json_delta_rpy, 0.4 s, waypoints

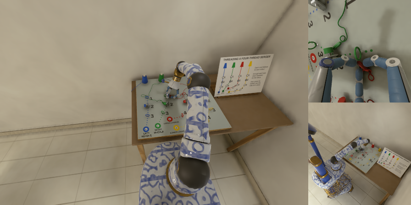R 587 -44 785, -30 32 -90, 64 -63 -43, 18, tips 0 -17 133, 15 8 132, -16 8 132. Base. Head -6 51. Camera 15 142 1456, 62 -7 -78, -11 -99 0

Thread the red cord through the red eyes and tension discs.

{"arm": {"position": {"x": -0.8, "y": 1.2, "z": -2.2}, "rotation": {"roll": 0.3, "pitch": 0.2, "yaw": 0.0}, "grip": 0.08, "thumb": {"thumb_x": 0.0, "thumb_y": 4.0, "thumb_z": -1.0}, "index": {"index_x": -4.8, "index_y": -2.6, "index_z": -1.0}, "middle": {"middle_x": 4.5, "middle_y": -1.4, "middle_z": -1.1}}, "base": {"forward": 0.1, "left": 0.0, "turn_left": 0.0}, "head": {"pan": 0.1, "tilt": 0.0}}
